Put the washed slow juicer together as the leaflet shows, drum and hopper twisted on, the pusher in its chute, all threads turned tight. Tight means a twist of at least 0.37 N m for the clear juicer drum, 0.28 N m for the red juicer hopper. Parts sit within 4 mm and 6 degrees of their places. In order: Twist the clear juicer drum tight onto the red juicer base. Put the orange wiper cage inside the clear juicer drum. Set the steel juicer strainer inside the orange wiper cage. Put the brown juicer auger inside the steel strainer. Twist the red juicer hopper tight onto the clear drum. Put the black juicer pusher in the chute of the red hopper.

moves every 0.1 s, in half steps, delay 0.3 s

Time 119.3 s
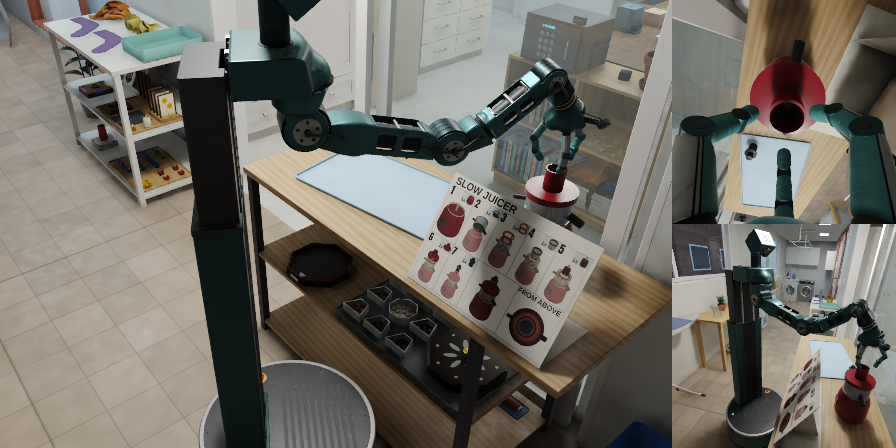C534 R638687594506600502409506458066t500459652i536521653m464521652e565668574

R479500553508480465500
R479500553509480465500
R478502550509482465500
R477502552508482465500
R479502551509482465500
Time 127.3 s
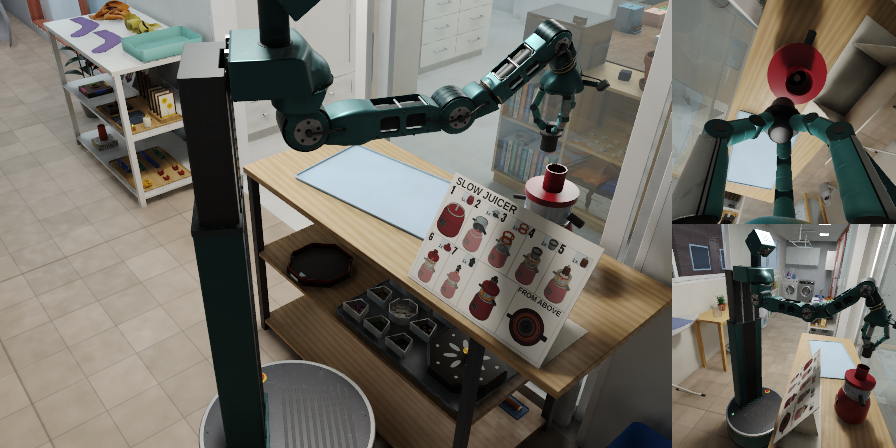C534 R636672599500600500417500444023t500478652i514508652m482510652e566649578

Rt500507497i492494496m508494496
hold
hold
Ri492494496m508494496
R500504500i492494496m508494496
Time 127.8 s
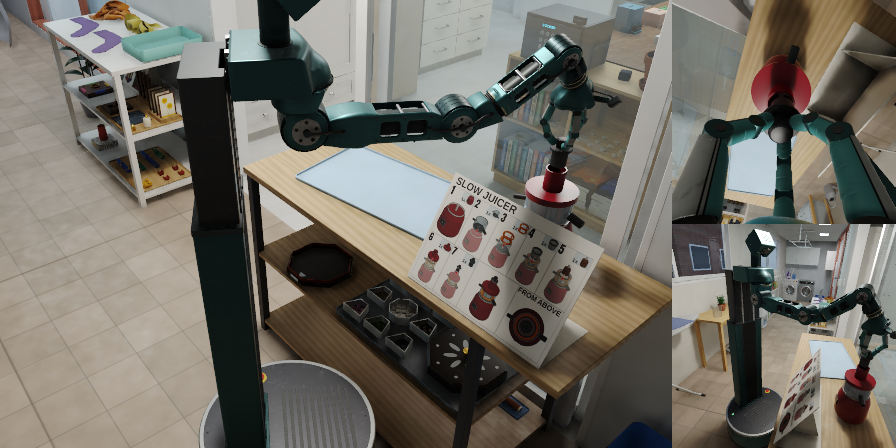C534 R639676590500600500415500448023t500478652i514508652m482510652e568652572

R500516502i492494496m508494496
R500530502i492494496m508494496
R501542502i492494496m508494496
R502546500i492494496m508494496
R500546500i492494496m508494496
R498542500i492494496m508494496
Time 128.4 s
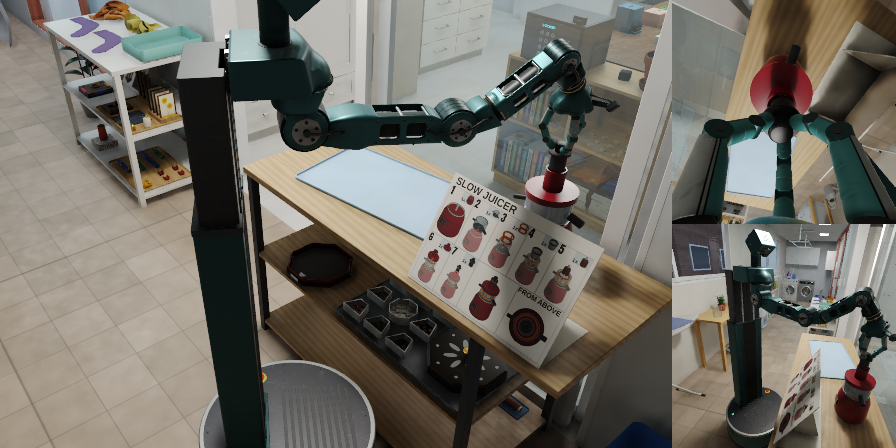C534 R639679590500600500415500448023t500478652i514508652m482510652e567654572

R500532500i492494496m508494496
R500520500i492494496m508494496
R500510500i492494496m508494496
Ri492494495m508494496
Rt500508497i491493495m509493495
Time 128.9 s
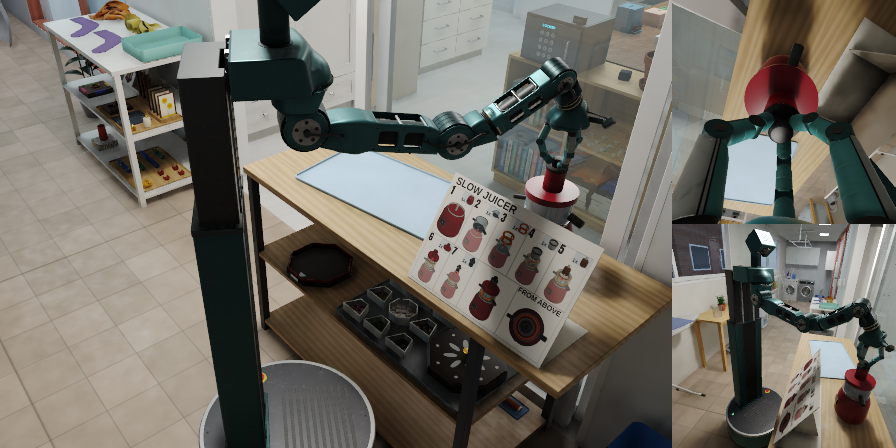C534 R639689590500600500415500448023t500478652i514508652m482510652e566662572

Rt500509496i489492494m510492494
Rt500510496i488491493m512492494
R500506500i488491493m511492494
R500508500t500510496i488491493m511492494
Ri489491493m511492494
R500508500i489491493m511492494
Ri489491493m511492494
Ri489491494m511492494
Rt500508497i492493495m509494496
Rt500503499i497498499m503498499
R500506500t500499500i501500500m499500500
Rt500499500m499501500
Rt500498500i501501500m499501500
Rt500498500i502501500m498501500
Rt500494500i507504500m495503500
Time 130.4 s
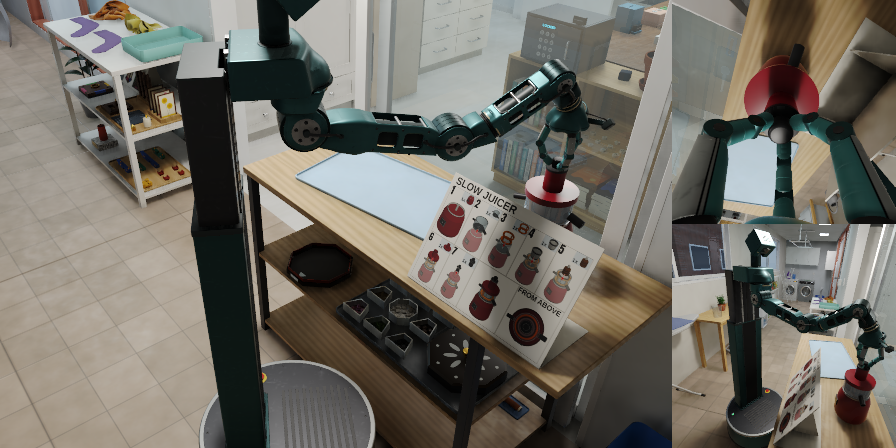C534 R639690590500600500415500448024t500477652i515508652m481511652e566663572

Rt500493500i512507500m495503500
Ri509505500
R500498500m497502500
R500480500t500494501i506504501m493504501
R498458500501500496500t500489501i510506501m489506501
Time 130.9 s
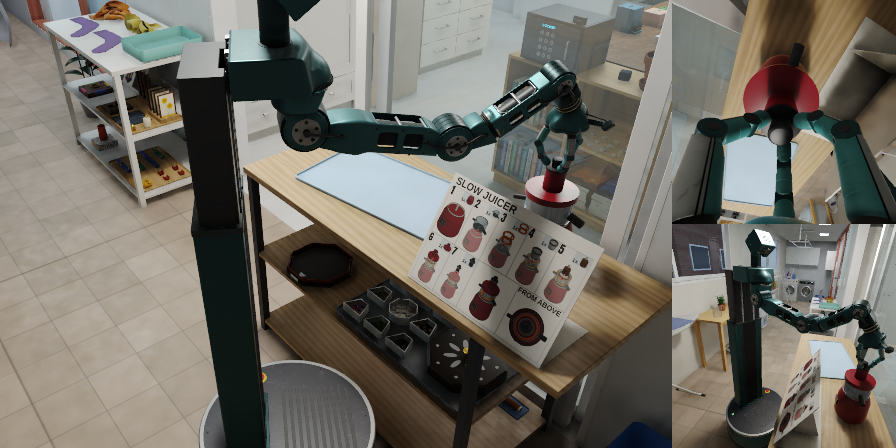C534 R639690590500600500415500448033t500472652i519511652m478513652e566663572

R486448497503500486500t500484500i514508500m486508500
R472452495506498477500t500483500i516509500m484509500
R461468492506496468500t500488500i513507500m487507500
R455482491506496466500
R453494489507496465500
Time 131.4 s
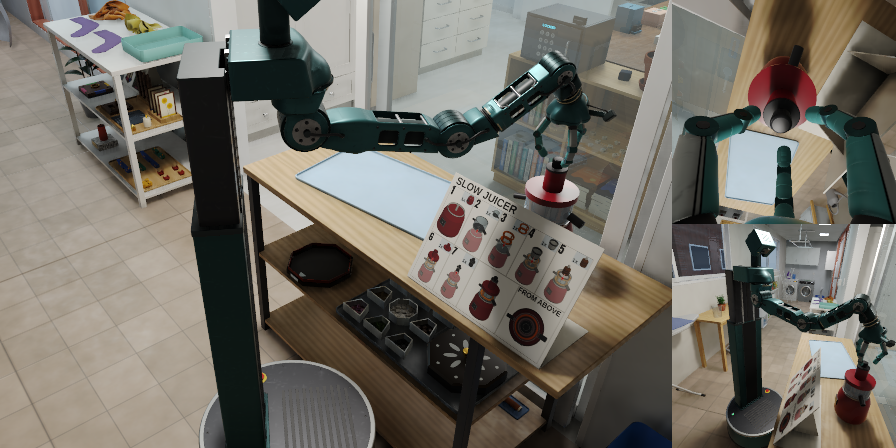C534 R638683590504600501415504448064t500458653i534520653m466520653e566663572

R455494491507496465500
R455494491507498465500
R455494491507498465500
R455496491505496462500
R457496492505496462500
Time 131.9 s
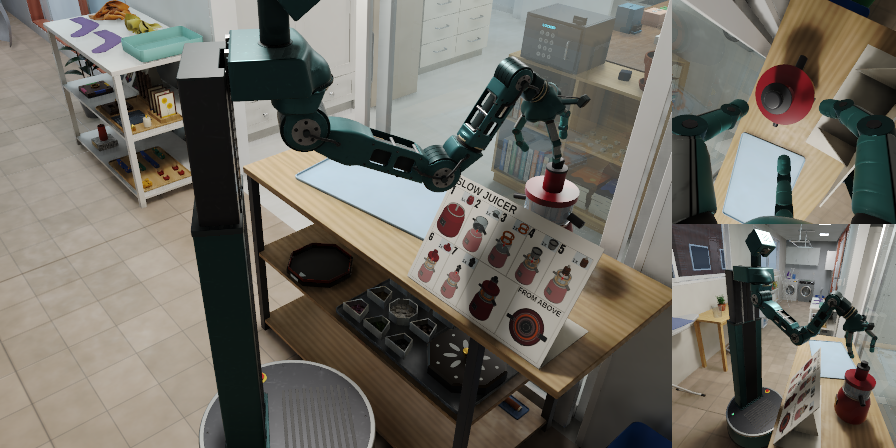C534 R628677588534594507422532446091t500446653i546527653m454527653e559684570

R457496492505498462500
R457494492505498464500
R459494492504498466500
R463496491504498468500
R471498493504498474500
